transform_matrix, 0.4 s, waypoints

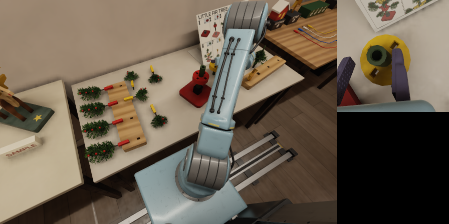R 524 -466 122, 77 -19 -60, -23 -97 1, 54. Base. Camera 3 152 698, 49 -25 -83, -46 -89 0
matrix: 0.589 -0.233 0.774 0.524 -0.134 -0.972 -0.191 -0.466 0.797 0.009 -0.604 0.122; gripper: 0.054
base: 0.000 0.000 0.000

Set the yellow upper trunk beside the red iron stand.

matrix: 0.588 -0.234 0.774 0.536 -0.133 -0.972 -0.193 -0.463 0.797 0.010 -0.603 0.107
